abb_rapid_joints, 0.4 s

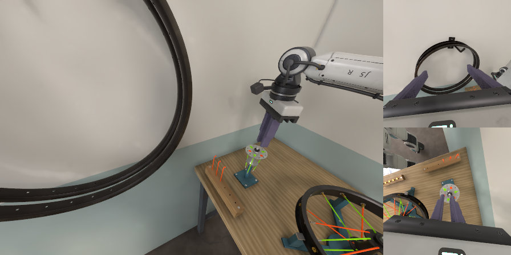R joints 112 39 -103 82 -73 94 -50, 523 -235 1090, 0 0 -100, 100 2 0, 18. L joints 52 143 52 85 -46 113 -126, 73 289 1564, 93 14 -34, 23 -94 26, 128. Torso joints 404. Base. Head 3 34. Camera 158 4 1391, 82 4 -57, 5 -100 0
T_ROB_R: MoveAbsJ [112.3,38.8,-102.7,81.6,-73.0,94.0,-49.6], vmax, fine, tool0;
T_ROB_R: g_MoveTo 18.1;
T_ROB_L: MoveAbsJ [51.5,143.3,51.5,85.2,-45.8,112.8,-126.3], vmax, fine, tool0;
T_ROB_L: g_MoveTo 128.0;
Set_torso [404.1];
Set_base [0.0,0.0,0.0];
Set_head [2.8,34.4];

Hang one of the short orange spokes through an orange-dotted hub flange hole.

T_ROB_R: MoveAbsJ [111.3,30.2,-101.1,86.3,-71.7,91.6,-52.6], vmax, fine, tool0;
Set_base [-0.1,0.0,0.0];
